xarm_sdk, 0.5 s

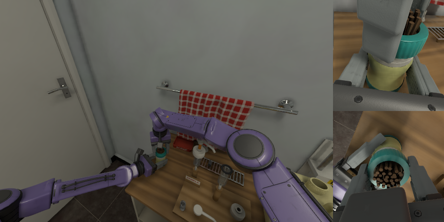R 587 14 91, 0 0 -100, 19 -98 0, 58. L 589 12 38, 60 -77 -23, -79 -62 0, 55. Base. Camera 140 -3 590, 87 -3 -50, -3 -100 0
right.set_servo_cartesian([586.6, 14.2, 90.8, 180.0, 0.1, 11.2])
right.set_gripper_position(525)
left.set_servo_cartesian([589.3, 12.0, 37.8, -179.4, -76.9, -52.6])
left.set_gripper_position(500)
base.move(0.0, 0.0, 0.0)

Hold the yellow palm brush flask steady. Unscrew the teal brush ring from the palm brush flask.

right.set_servo_cartesian([587.0, 13.7, 125.2, 180.0, 0.1, 5.8])
right.set_gripper_position(449)
left.set_servo_cartesian([589.6, 12.0, 37.7, -179.2, -76.9, -52.8])
left.set_gripper_position(650)
base.move(0.1, 0.0, 0.0)
